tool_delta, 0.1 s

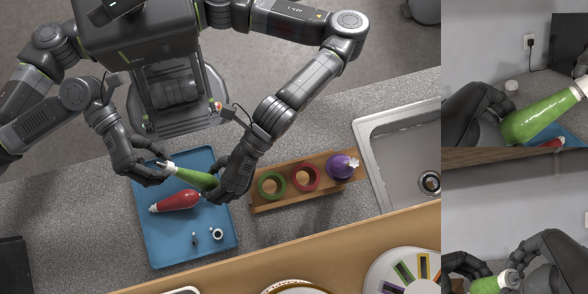R -126 730 84, 77 58 -25, -3 -37 -93, 22, tips 15 27 125, 23 63 125, 7 64 126, -10 43 56, -22 42 51. L -37 802 56, -63 76 -14, 7 23 97, 30, tips 9 -27 123, 20 -72 125, 4 -71 126, -12 -65 121, -28 -69 109. Base. Camera 1913, -1 99 17, 100 1 0

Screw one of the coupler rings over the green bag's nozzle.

R499499502499500559485t502514497i499492498m500494498r500499500l500500500 L501500499500500500485t508466486i500521494m500511497r501504499l500500500 B500500500
